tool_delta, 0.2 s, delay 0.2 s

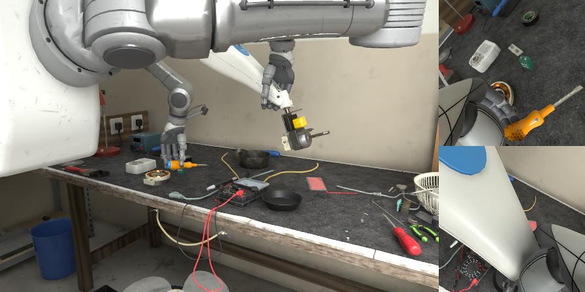R 127 85 907, -36 90 -23, 48 40 78, 3, tips 18 43 130, 25 66 133, 6 59 131, -10 66 129. L -142 304 1080, 15 95 -29, 59 -32 -74, 21, tips 15 -30 133, 25 -66 135, 7 -69 134, -10 -68 131. Camera 389, 0 22 98, 100 1 0

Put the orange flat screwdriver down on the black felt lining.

R499499496499499503497t491523489i499490498m500497499r500492497 L525493499518519504485t493463484i498515494m499510496r500507497
